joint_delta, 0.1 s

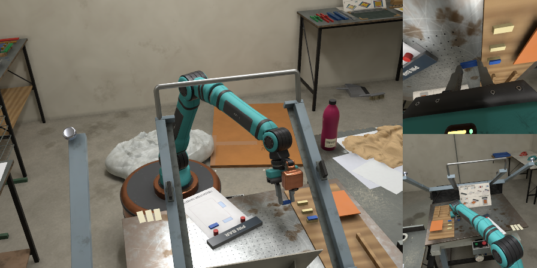R joints 7 22 76 -9 58 23, 960 -146 79, 38 -19 -91, 45 89 0, 35. Base. Camera 1736 -1171 1090, -67 55 -49, 66 75 -6

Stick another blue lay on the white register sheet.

R562456563564467347490 B500500500
